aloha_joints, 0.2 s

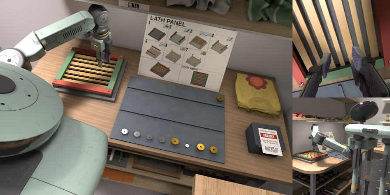R joints -59 114 77 93 66 100 -119, 717 68 909, 1 1 -100, 99 -17 1, 38. Torso joints 502. Base. Camera -45 -306 1682, 62 12 -77, 28 -96 8
[-1.037, 1.990, 1.342, 1.631, 1.146, 1.750, -2.084, 0.31, 0.502, 0.000, 0.000, 0.000]

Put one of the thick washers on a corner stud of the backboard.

[-1.082, 1.989, 1.270, 1.803, 1.091, 1.739, -2.081, 0.31, 0.502, 0.000, 0.000, 0.000]
